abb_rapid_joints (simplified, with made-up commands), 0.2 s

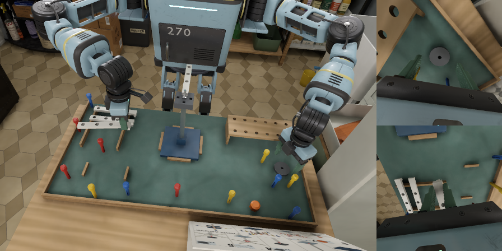R joints 110 37 -96 96 -89 85 -40, 508 -185 982, 0 0 -100, 99 15 0, 19. L joints 119 48 -125 82 -78 65 -31, 537 376 904, 0 0 -100, 86 50 0, 79. Torso joints 470. Base. Camera 1061 30 1630, -66 -1 -75, -8 99 7
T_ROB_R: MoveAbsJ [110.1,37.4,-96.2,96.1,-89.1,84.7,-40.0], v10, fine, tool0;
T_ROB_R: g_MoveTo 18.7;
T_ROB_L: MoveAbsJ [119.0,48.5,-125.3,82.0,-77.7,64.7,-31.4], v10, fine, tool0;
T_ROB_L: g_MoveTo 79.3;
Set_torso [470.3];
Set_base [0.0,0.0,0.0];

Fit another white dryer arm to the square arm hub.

T_ROB_R: MoveAbsJ [113.7,32.9,-93.5,95.1,-85.9,89.3,-50.9], v300, fine, tool0;
T_ROB_R: g_MoveTo 9.7;
Set_base [0.0,-0.1,0.0];
